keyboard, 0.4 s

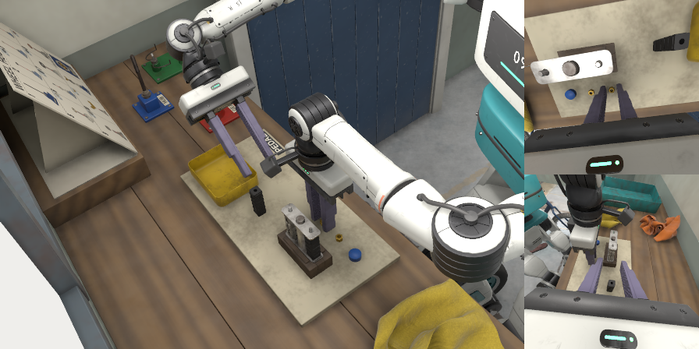R -109 722 690, 43 62 -66, -83 0 -55, 40. L -3 848 651, 0 100 0, -56 0 83, 24. Camera 876, -10 73 67, 99 14 0

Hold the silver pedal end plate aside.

L> d1 r25 k2 j3
